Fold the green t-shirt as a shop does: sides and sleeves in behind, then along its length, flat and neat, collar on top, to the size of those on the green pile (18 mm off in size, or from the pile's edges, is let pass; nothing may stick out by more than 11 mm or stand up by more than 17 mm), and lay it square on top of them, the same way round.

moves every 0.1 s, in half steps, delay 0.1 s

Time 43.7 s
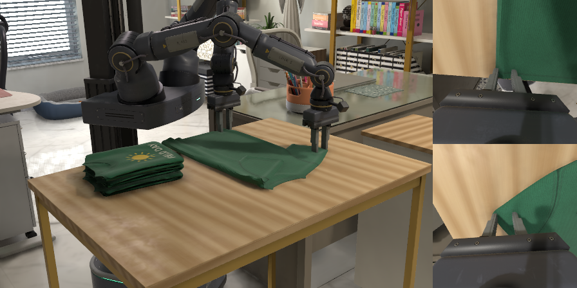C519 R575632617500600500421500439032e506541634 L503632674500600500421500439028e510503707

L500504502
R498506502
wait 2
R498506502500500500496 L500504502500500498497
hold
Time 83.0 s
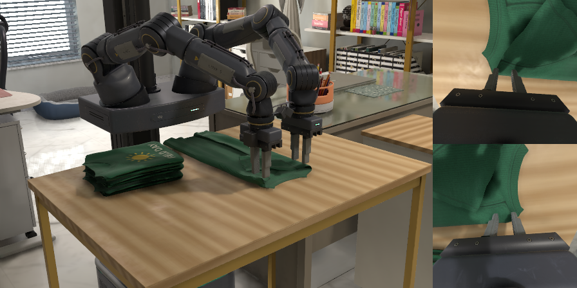C519 R525627556500600500562500421028e462539593 L555627580499600500439500579028e540539652

R495508499 L498508501
R492508498 L498508501
R492508498 L498508504
R492506498 L499506503
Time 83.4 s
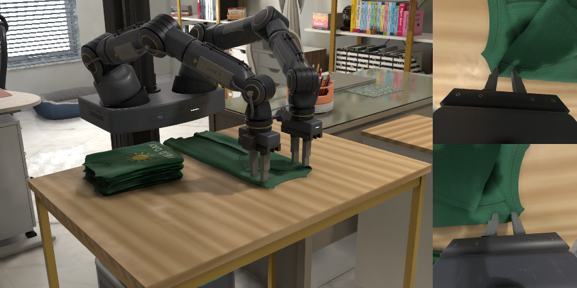C519 R525629555500600500562500421028e462539592 L555629580499600500439500579028e540540651

R492506498 L498504501
L498502501
hold
hold
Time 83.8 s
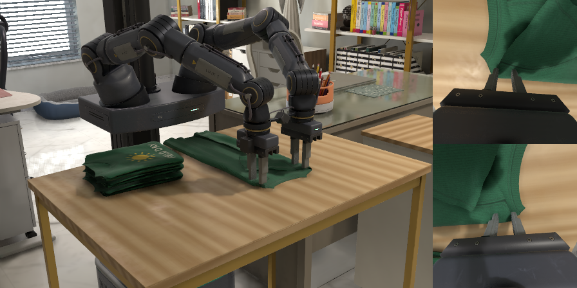C519 R524630554500600500562500421028e461540592 L555630580499600500439500579028e540541651

hold
R498502501 L498500501
R498504501 L498504501
R498506501 L499506503
R498506501 L499506503
R498506501 L499506503
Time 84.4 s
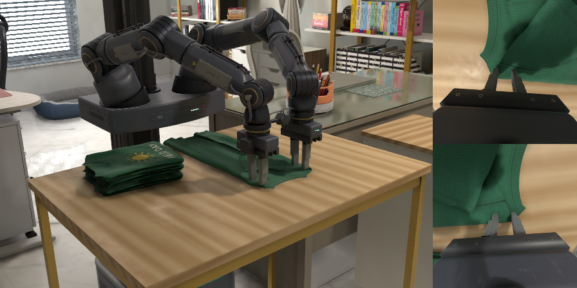C519 R524631554500600500562500421028e461540592 L555631580499600500439500579028e540542651

R498506501 L498508501
R498506501 L498508501
hold
hold
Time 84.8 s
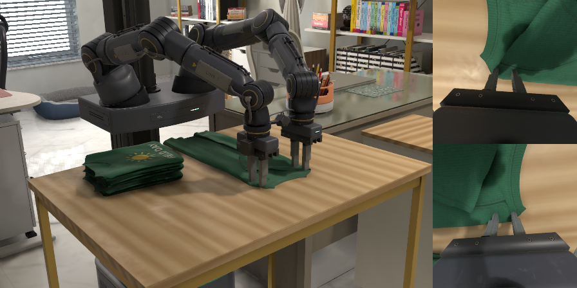C519 R524632554500600500562499421028e462541592 L555632580499600500439500579029e540542651

hold
R499506503 L498508504
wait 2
R497506502500500500497 L498506504500500500497
L498506504500500500508
R496504505500500500495 L496508505500502500504
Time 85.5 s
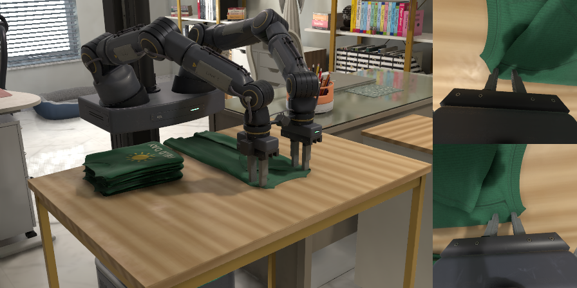C519 R524632554500600499562499421028e462541592 L555632580499600500439500579028e540542651

hold
R496506505500500500495 L496506505500500500504
R494506506 L495506508
R495506508501500502496 L495506508500500500490
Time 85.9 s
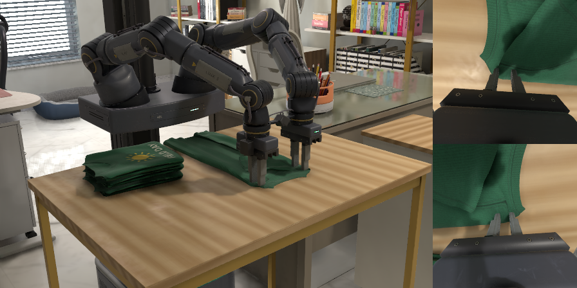C519 R523632555501600499562499421019e461540592 L555632580500600499439500579026e540542651

R495506508 L495506508
R495506508500500500495 L495506508500500500490
R494506506 L496506505
R494506506501500502496 L496506505500500500495
